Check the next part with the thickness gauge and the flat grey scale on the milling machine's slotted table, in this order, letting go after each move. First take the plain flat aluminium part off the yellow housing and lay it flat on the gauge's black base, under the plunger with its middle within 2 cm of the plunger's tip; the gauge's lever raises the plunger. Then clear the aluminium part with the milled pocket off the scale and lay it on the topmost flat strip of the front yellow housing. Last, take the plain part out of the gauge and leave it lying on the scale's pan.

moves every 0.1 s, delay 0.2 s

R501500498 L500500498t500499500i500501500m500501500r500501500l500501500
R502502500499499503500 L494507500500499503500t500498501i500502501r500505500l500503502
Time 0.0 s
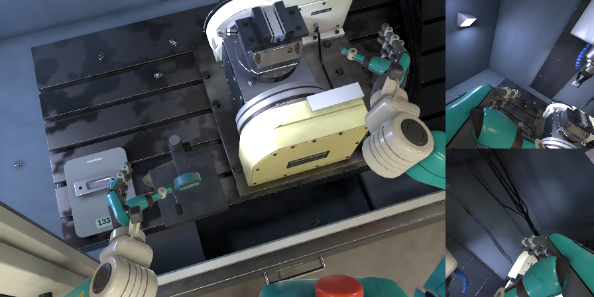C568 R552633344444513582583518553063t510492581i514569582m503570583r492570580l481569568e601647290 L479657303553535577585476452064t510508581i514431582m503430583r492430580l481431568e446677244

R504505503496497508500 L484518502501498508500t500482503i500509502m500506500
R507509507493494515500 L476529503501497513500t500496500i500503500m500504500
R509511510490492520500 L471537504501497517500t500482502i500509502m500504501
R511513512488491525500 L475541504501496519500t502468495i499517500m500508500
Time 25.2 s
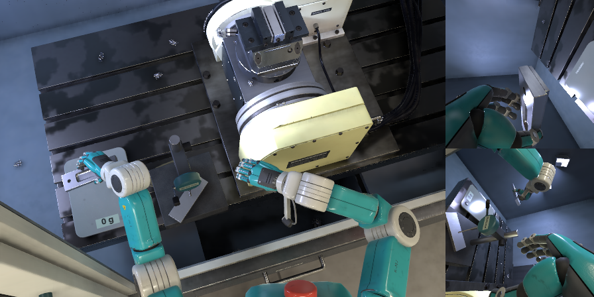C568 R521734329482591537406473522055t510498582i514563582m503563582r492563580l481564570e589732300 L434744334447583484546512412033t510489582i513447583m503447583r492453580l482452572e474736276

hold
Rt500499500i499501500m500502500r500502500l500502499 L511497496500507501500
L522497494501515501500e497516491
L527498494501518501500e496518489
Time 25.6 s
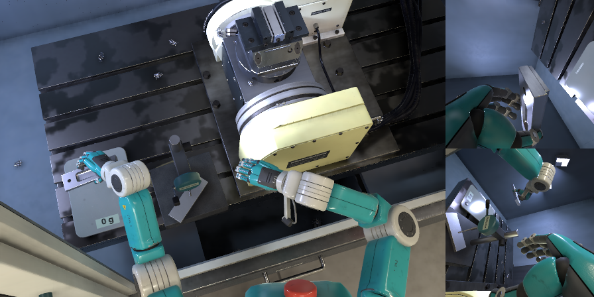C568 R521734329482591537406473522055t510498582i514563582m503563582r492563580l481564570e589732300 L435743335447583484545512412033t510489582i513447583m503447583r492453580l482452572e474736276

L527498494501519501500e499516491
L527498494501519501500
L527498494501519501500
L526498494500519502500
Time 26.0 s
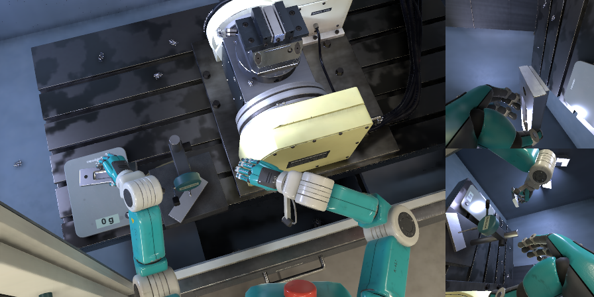C568 R521733329482591537406473522057t510497582i513564582m503565582r492565580l481566569e589732301 L447743333443582502517514403033t510489582i513447583m503447583r492453580l482452572e473745271

L526498494500518502500t501474492i500518496m499509499
L526498495501518501500
L526498495501519501500
L525498495501519501500
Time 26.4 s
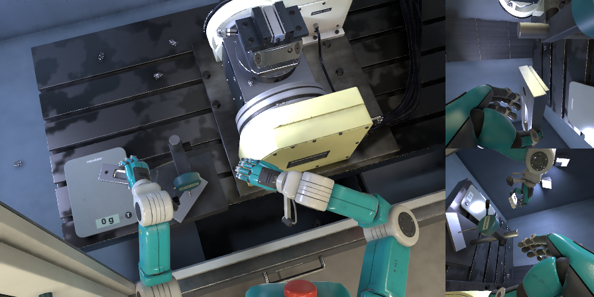C568 R521733329482591537406473522057t510497582i513564582m503565582r492565580l481566569e589732301 L458742332444580518490515402033t510489582i514447583m502447583r492453580l482452572e474750267

L525498494501518501500
L525498494501518501500
L525498495500518501500
L525498495500519501500
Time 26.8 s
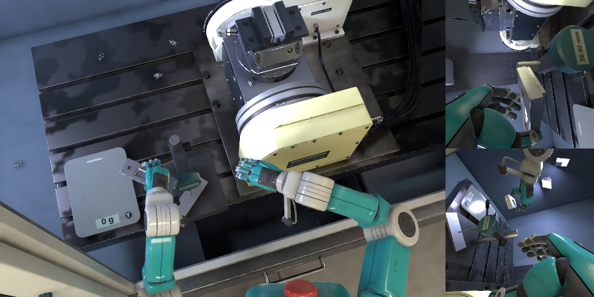C568 R521733329482591537406473522057t510497582i513564582m503565582r492565580l481566569e589732301 L469742330449579534463516408032t509489582i514447583m502447583r492453580l482452572e474752265

L525498495501519501500
L525498495501518501500
R500499499 L525498495501518501500
R500498503495496498500 L524498495501519501500
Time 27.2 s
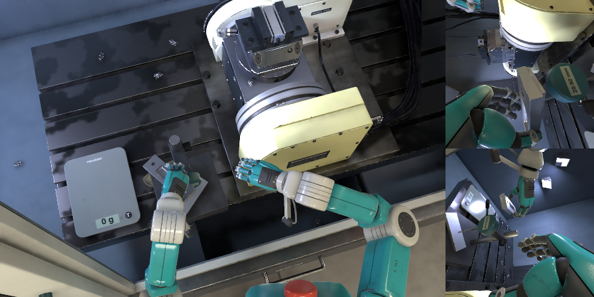C568 R521733329482591537406473522057t510497582i513564582m503565582r492565580l481566569e589732301 L478741330458578546442516420032t509489582i514447583m502447583r492453580l482452572e474753264

R500496508489491495500 L524498495501519501500
R499495511486489494500 L524498495501518501500
R499494511486489494500 L525498496501518501500
R499494510486489494500 L525497496501519501500e496494503
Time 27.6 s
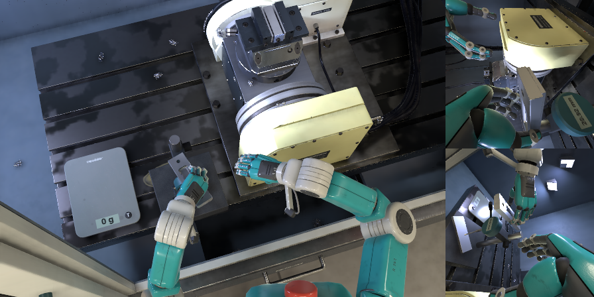C568 R521733332485596523403481516057t510497582i513564582m503565582r492565580l481566569e585729303 L491741328472577558421515441032t509489582i514447583m502447583r492453580l482452572e475753265

R498495510486489494500 L524497495500519502500
R496496509486489495500 L523498495500518502500
R492497508486490495500 L524498495501518501500t503475492
R484500503489492495500 L522498496501517501500e501494506
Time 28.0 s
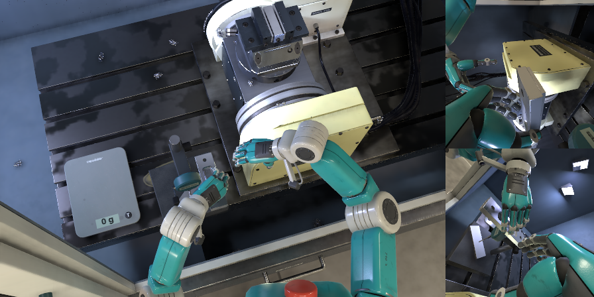C568 R520731336491600501400491502057t510497582i513564582m503565582r492565580l481566569e575722306 L501740327487576564407513465032t509489582i514447583m502447583r492453580l482452572e475751266

R476503498493494497500 L519498496501514500500e496492505
R474505494 L511499497500508500500
R478505493 L503499498500503500500
R488503494
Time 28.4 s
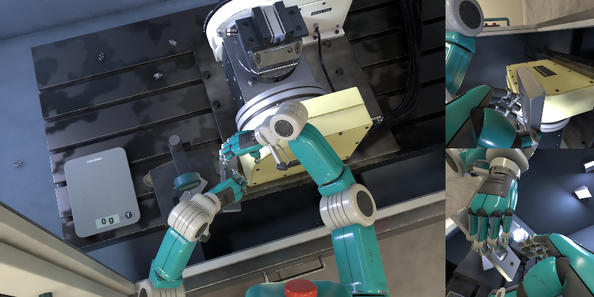C568 R512732337496599488400495494057t510497582i513564582m503565582r492565580l481566569e562717306 L509740326499575566402513484032t510489582i514447583m502447583r492453580l482452572e474749268

hold
R500500497500500500500 L501499498
hold
R501499498
hold
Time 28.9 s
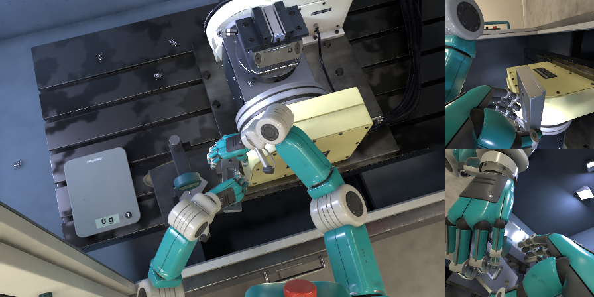C568 R508733336496599488400495494057t510497582i513564582m503565582r492565580l481566569e560717306 L509740326499575566402513484032t510489582i514447583m502447583r492453580l482452572e474749268

hold
hold
R501500497
R502504494499501499500
R504511489496501498500 Lm501509497
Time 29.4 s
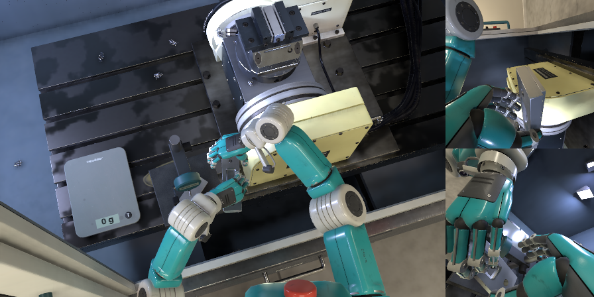C568 R508733336496599488400495494057t510497582i513564582m503565582r492565580l481566569e560717306 L509740326499575566402513484032t510489582i514447583m502447583r492453580l482452572e474749268

R504515489496501499500
R503515492
R501511495499500500500
R501505497
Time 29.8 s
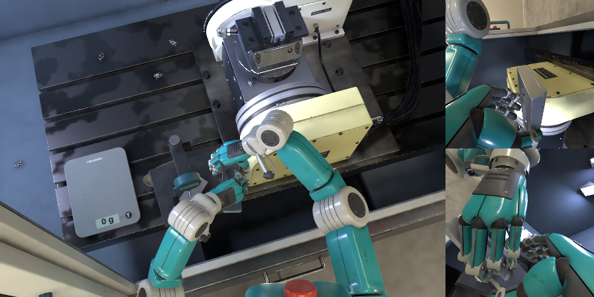C568 R509738333497599484400497496057t510497582i513564582m503565582r492565580l481566569e563722306 L509740326499575566402513484033t510489582i514447583m502447583r492453580l482452572e474749268

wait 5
R501499497
hold
hold
hold
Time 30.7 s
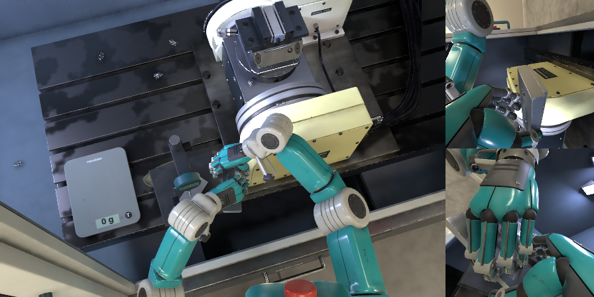C568 R509739333498599484400497495057t510497582i513564582m503565582r492565580l481566569e563723306 L509740326499575566402513484033t510489582i514447583m502447583r492453580l482452572e474749268

Rt500506500i500493500m500495500r500495500l501498501
hold
Rt500506500i500493500m500495500r500495500l500497501
Rt500506500i500494500m500495500r500495500l500496502
Rt500506500i500493500m499495500r500495500
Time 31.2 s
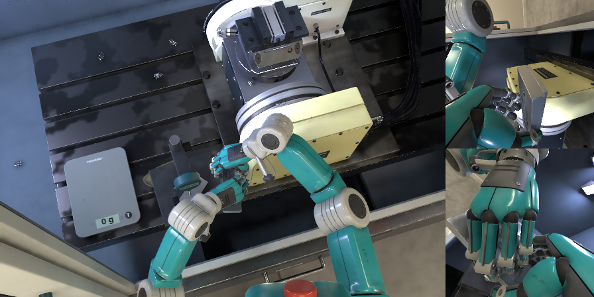C568 R509739333498599484400497495046t510503582i513558582m503560582r492560580l482563570e563723306 L509740326499575566402513484033t510489582i514447583m502447583r492453580l482452572e474749268

Rt500506500m499495500r500495500l500491501
Rt500505500i500495500m500495500r500495500l500494501
Rt500499500i500501500m500495500r500495500l500495500
Rt500499500m500495500r500495500l500496500
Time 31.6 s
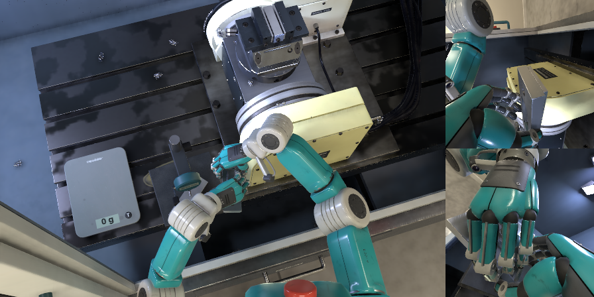C568 R509739333498599484400497495036t510507582i513553582m502554582r492555580l482555572e563723306 L509740326499575566402513484033t510489582i514447583m502447583r492453580l482452572e474749268

Rt500501500i501500500m500501500r500495500l500494500
Rt501518497i500491499m500498499
Rt502532490i500484497m500494498r500497499
Rt504539484i499479495m500489497r500494498
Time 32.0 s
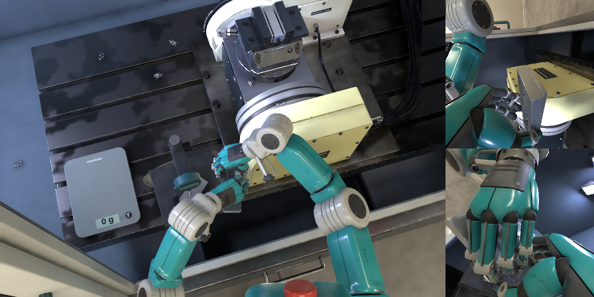C568 R509739333498599484400497495035t510507582i514552582m502553583r492551581l482550572e563723306 L509740326499575566402513484033t510489582i514447583m503447583r492453580l482452572e474749268

Rt504537484r500493498
Rt504537484i500478494m501488497l500498500
Rt504537483
hold
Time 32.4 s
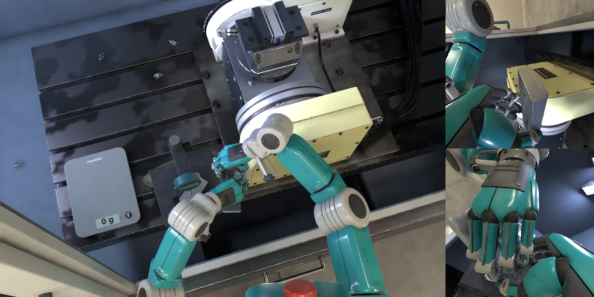C568 R509739333498599484400497495032t510510582i513552583m502552582r491551580l482548572e563723306 L509740326499575566402513484033t510489582i514447583m503447583r492453580l482452572e474749268

hold
Lt502480495i499514498m501507499
Lt500493499i500505500m500502500
Lt500501500i500499500m500499500r500499500l500499500
Lt500503500i500497500m500497500r500496500l500496500
Lt500505500i500495500m500494500r500494500l500494500
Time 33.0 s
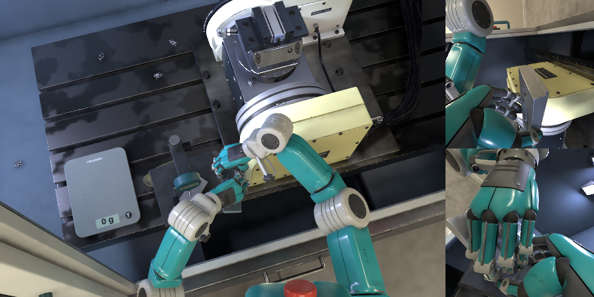C568 R509739333498599484400497495032t510509582i515551583m503552582r491551580l482547572e563723306 L509740326499575566402513484034t510490582i514446583m503447583r492453580l482452572e474749268

Lt500517499i500485499m500484500r500483501l500484497
Lt500515499i500489499m500489499r500483500l500486497
L500500499t500510499m500493499r500490500
Lt500501500r500488498l500496498
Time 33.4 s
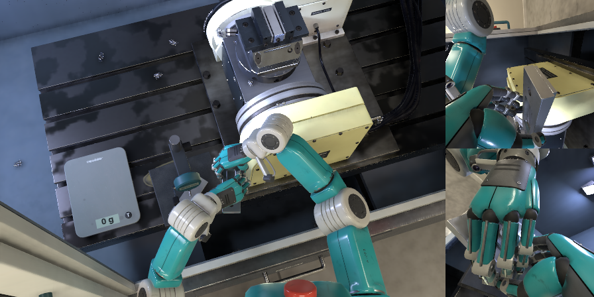C568 R509740333498599484400497495032t511509582i515551583m503552582r491551580l482547572e563723306 L509740326499575566402513484056t510501583i515435583m503436583r492444582l481441571e474749268

Lr500486498l500497499
Lr500485497
Lr499484497
Lr499483496l500499499
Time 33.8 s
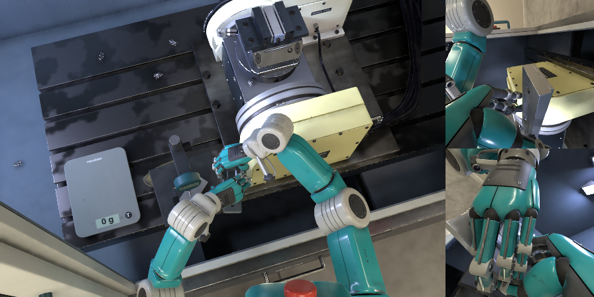C568 R510740333498599484400497495032t510509582i515551583m503551582r491551580l482547572e563723306 L509740326499575566402513484062t510506582i514435583m503433582r492440581l482434569e474749268

Lr499483495
L502499498r499482495
L502494496r499487495
L501489493r500504502
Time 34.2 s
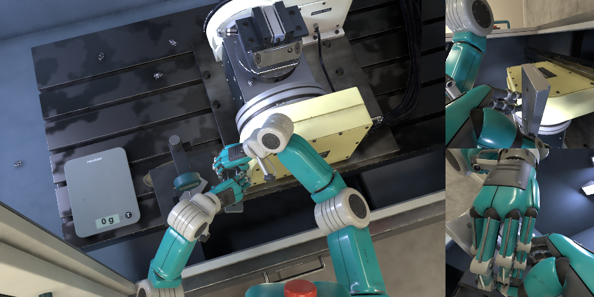C568 R509739333497599483400497495032t510509582i515550583m503551582r491551580l482547572e563723306 L509740326499575566402513484062t510505582i514435583m503433582r492427579l482434569e474749268

L500484491r500510503
R503499498i498479493r501494500 L499482489r500510504
R512499498 L492488488499496498500
R523498499500501500500 L486496487499492496500r500502501
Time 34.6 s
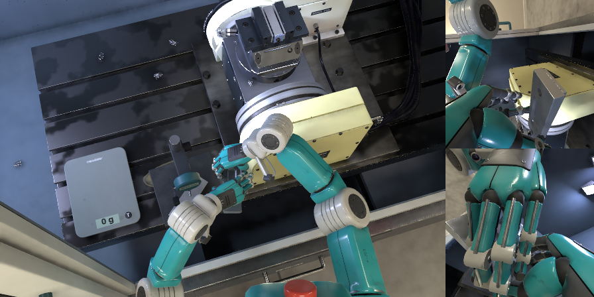C568 R509739333498599484400497495032t510509582i515551583m503551582r492551580l482547572e563723306 L509735324499575566402513484062t510505582i514434583m503433582r492429579l482434569e473747269

R537496502500504500500 L484505487498487493500l499499500
R545494506500507500500 L486511487498484491500
R540494511501512500500 L489516489497480489500
R528494516501517500500 L491519491497477487500
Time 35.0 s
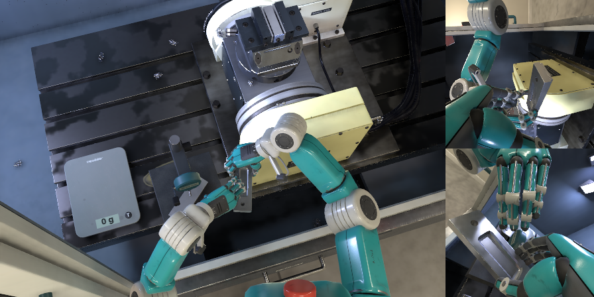C568 R521739334497599484400497499032t511509582i513551583m503551582r492550581l482547572e574725306 L504734319496577564407520470062t510505582i514434583m503433582r492432580l482434569e470751264

R519494519501520501500 L492522493496476487500
R515494519501520501500 L493523494496477487500e516522479
R514495519501520501500 L494524494497477487500
R515495519501520500500 L494524494497476487500
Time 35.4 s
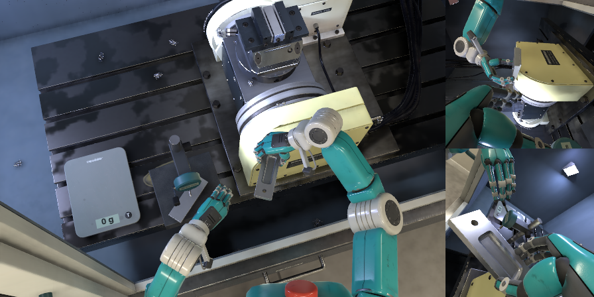C568 R532736342492599486403496524032t511509582i513551583m503551582r492550581l482547572e581724305 L500743316490581558426533441062t510505582i514434583m503433582r492432580l481433569e474760254

R517496520501520500500 L494524494496476487500
R519496521501520500500 L494524495496477487500e512511481
R520497521501520501500 L494525496497477488500e508508482
R521497521500520501500 L493525497497477488500e507506485
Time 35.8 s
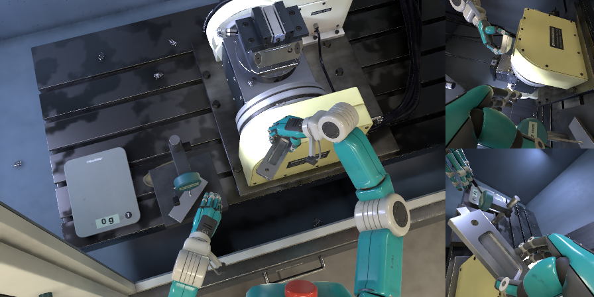C568 R538735350489599490412495547032t511509582i512551583m503551582r492550581l482547572e582723305 L498752314488585551454540421062t510505582i514434583m503433582r492432580l481433569e480766247

R521498521500520500500 L493525497497477487500e506504488
R520497520501519500500t501538483r500494499 L493526498496477487500e505503491
R518497519501519500500 L493525499496477487500e504502495
R516497517500520500500 L492524501497477487500e503501499
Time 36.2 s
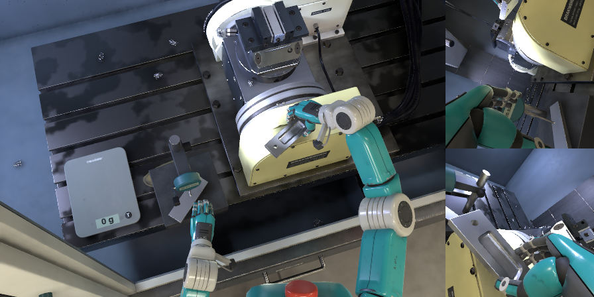C568 R547734360485599494430494571032t511509582i512551583m503551582r492550581l482547572e583720305 L495763313489590542490541410062t510505582i514434583m503433582r492432580l481433569e484769239

R514497516500520500500 L491524503497477487500e502500503
R513497514500519500500 L490522505497476487500e502499509
R511502512500516500500 L488520509497476487500e500497515
R508507509500511500500 L486518513497477487500e499495520
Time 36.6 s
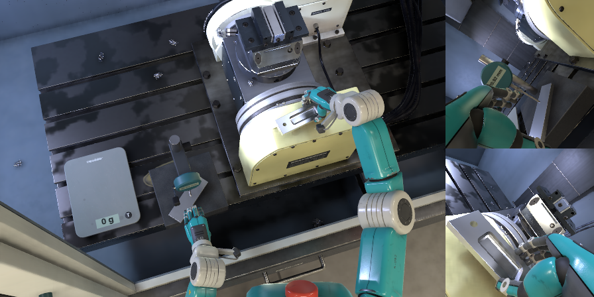C568 R555733369484599499456494589032t510509582i512551583m503551582r491550581l482547572e581716305 L491775314494594533533534412062t510505582i514434583m503433582r492432580l481433569e485769239

R504509505500506500500 L485515518497478487500e498493526
R501508500 L484512520497478488500e496490530
L485510520497480489500e495487530
R500500496 L486508519497482490500e495486528
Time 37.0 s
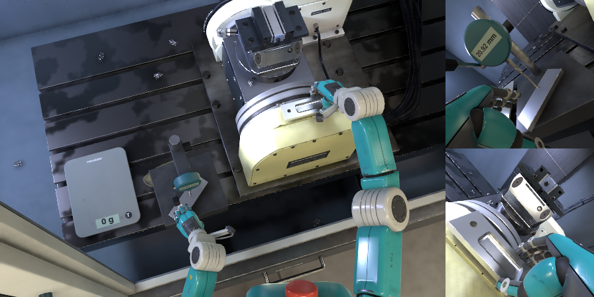C568 R558736374484599500469494595032t510509582i512551583m503551582r491550581l482547572e579716306 L486783321501596528566520427062t510505582i514434583m503433582r492432580l481433569e484767248

L488506515498486492500e495487524
R499499496 L491504510499490495500e495489518
L495501504500495497500
Rm500490498
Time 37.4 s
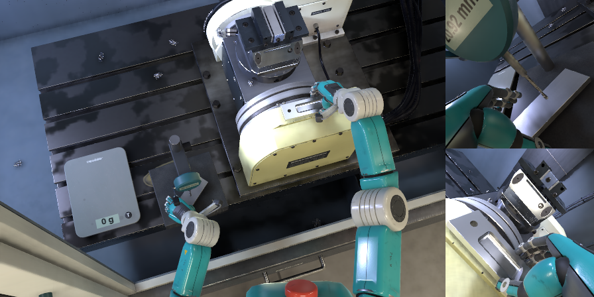C568 R558737374484599501469494595032t510509582i512551583m503551582r491550581l482547572e579716306 L481787328508596525583508445062t510505582i514434583m503433582r492432580l481433569e482762257

L500499499500500500500
hold
hold
hold
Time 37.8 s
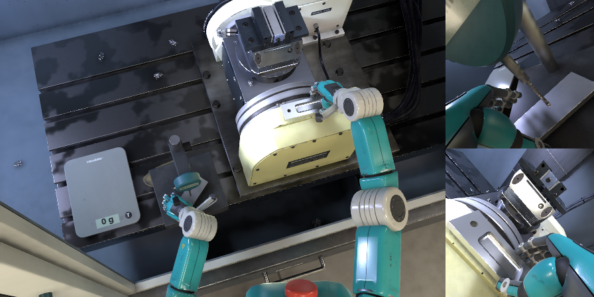C568 R558737374484599501469494595032t510509582i512551583m502551583r491551581l482547572e579716306 L480787329509596525585506447062t510505582i514434583m503433582r492432580l481433569e482761257

hold
R498499495 L499499498
R497499494 L498499498
hold
hold
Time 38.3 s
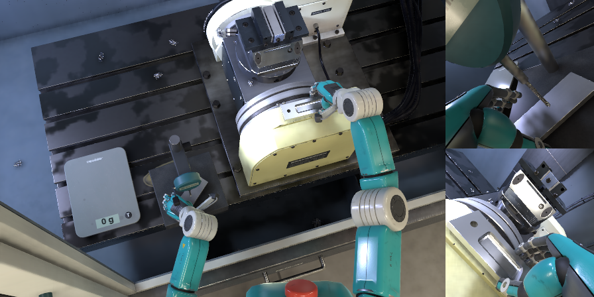C568 R557737374484599501469494595032t510509582i512551583m502551583r491551581l482547572e579716306 L480787329508596525585507447062t510505582i514434583m503433582r492432580l481433569e482761257

Rt502535486i501480493m500491497 L501506501t500498500i500499500m500503500r500502500l500501501e499497505
R500500496t500517496i501491498m500496499r500497500 L502512503t500495500i500503499m500506500r500504500l500503502e498495507
Rt500499500i500501500m500501500r500501500 L502513502i500503500r500504500l500504502e500496506
Rt500497500i499502500m500503500r500503500l500503500 L501510500t500496500i500503500m500506501r500504500l500504502
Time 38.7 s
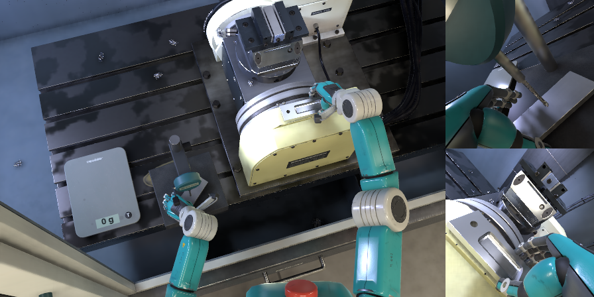C568 R557737374484599501469494595032t510509582i513551583m501551583r491551581l482547572e579717306 L480789330508596525585507447058t510503582i514434583m503436582r492434580l481434569e481761258

Rt500496499i499504500m500504500r500505500l500505500 L501506499t500495500i500504500m500505500r500504500l500504501
R499498496t500488499i500512500m500512500r500512499l500514499 Lt500495500m500505500r500504500l500504502
R499492495t500488499i501514500m501512500r500512499l500514498 Lt500495500m500505500r500504500l500504501
R498485494501499500500t500492500i501509500m501508500 Lt500495500i500504500m500505500r500505500l500507501
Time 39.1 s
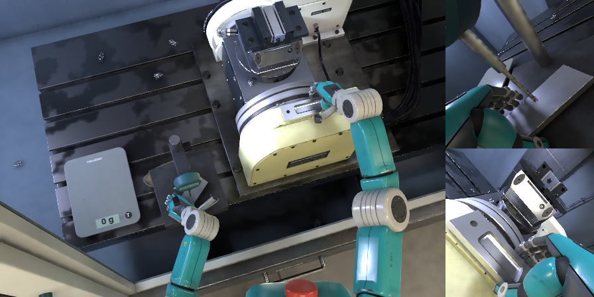C568 R557737374484599500469494595040t510505581i512555583m501555583r491555581l482551572e579717306 L481792331508596525585507447049t510499582i514439583m503442583r492438580l482439571e481761259

R493479489504498501500t500498501i501502500l500505498 Lt500495500i500504500m500505500r500505500
R487477483508496503500t500501501i501498500l500503499 Lt500495500i500504500m500505500r500505500l500504500
R481479478511493505500e521509494 Lt500495500i500504500m500501500r500505500l500504500
R477481476513491506500 Lt499495500i500504500m500499500r500505500l500504500
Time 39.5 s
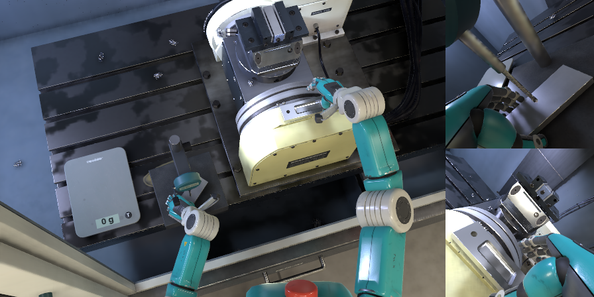C568 R555729371482598506466488593060t510495582i514565583m502565583r491565580l481564570e583717305 L481792331509596525585506447039t510495582i514444583m503447583r492445580l482447572e482761259

R477485477512492505500t500501500 Lt499499500i500505500r500505500l500504500
R481488481509494504500 Lt499500500i500505500r500505500l500499500
R489493488505496503500 Li500505500r500501500
R496497494 Lt500490499i500503499m500503499r500501500l501500500
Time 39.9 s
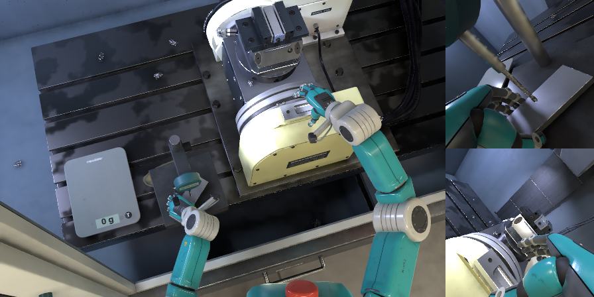C568 R546723362474595519458471586058t510497582i514564583m502565583r491565580l481565570e591720302 L481792331508596525585506447037t510494582i514448583m503446583r492449581l481449572e482761259

Lt501476495i499509498m500506499r500503499l501500500
Lt503464488i499516496m500510498r500505499l500501500
Lt503464487i499519495m500509498
Lt503465486i500521494m500511497r501506499
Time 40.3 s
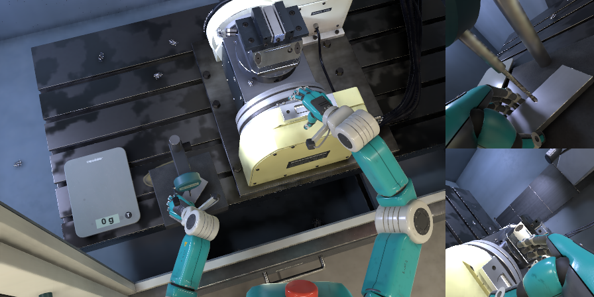C568 R545722361472594520457469585058t510497582i514564583m502565583r491565580l481565570e591721302 L481792331508596525585507447033t511491582i514449583m503449582r491449580l482448572e482761259

R499499499 Ll500501500
R499499501
Lt502465486
hold
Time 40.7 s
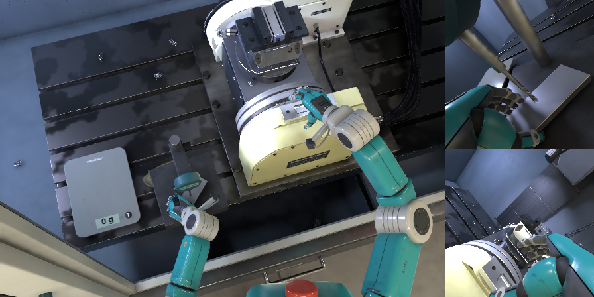C568 R545722362472594520457469585058t510497582i514564583m502565583r491565580l481565570e591721302 L481792331508596525585507447032t511491582i514449583m502449582r492449580l482449572e482761259

hold
R493497494502499500500 L497497495500497500500
R486494490503499501500 L494496490500494500500
R478491485504498502500 L489496483501489500500
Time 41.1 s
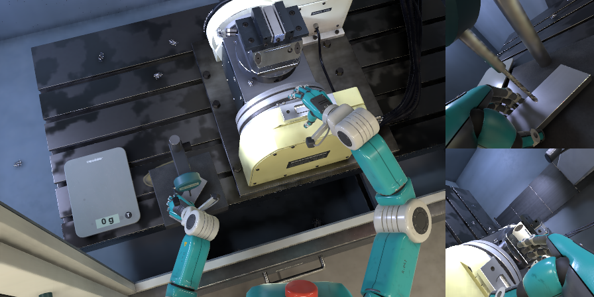C568 R544722362472594521456468584058t510497582i514564583m502565583r491565580l481565570e590721302 L481792330508596525585506448032t511491582i514449583m502449582r492449580l482449572e481761258

R471488481505497502500 L484497477501485500500
R467487479506496502500 L476498473500482500500
R465486478506496502500 L468499472500481500500
R464486478506496503500 L463499472500480500500
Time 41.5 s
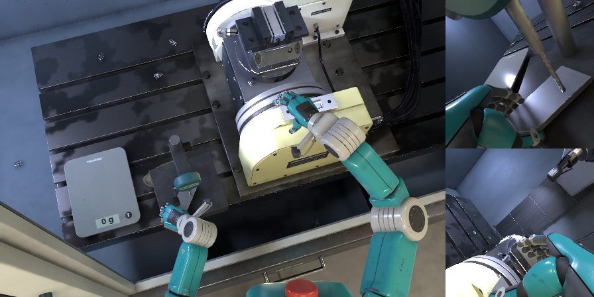C568 R535718356469592525455462581058t510497582i514564583m502565583r491565580l481565570e589721303 L475791323504596527593507463032t511491582i514449583m502449582r492449580l482449572e480763255

R464485478506496503500 L460496475500481500500
R465486477506496503500 L458487485500483500500e484493500
R465486477507496503500 L457477497500486500500
R465486478507495503500 L461468512501491500500
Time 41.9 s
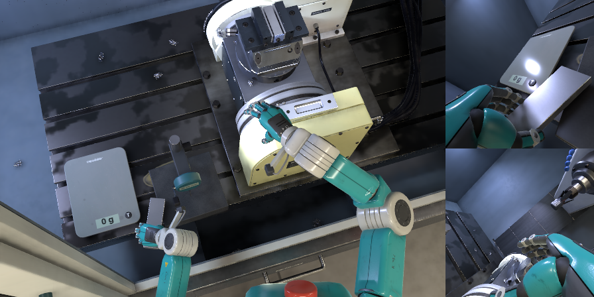C568 R518712347463587532451453574058t510497582i514564583m502565583r491565580l481565570e581720305 L457789313496596527600506493032t511491582i514449583m502449582r492449580l482449572e474763248

R465486478506495503500 L468462523t501465486m501511497r500506499l501501500
R466486478506496503500e475492502 L475460530501500500500
R467486478506496503500e476491501 L479459533501502501500
R468487479506496503500 L481459534502503501500
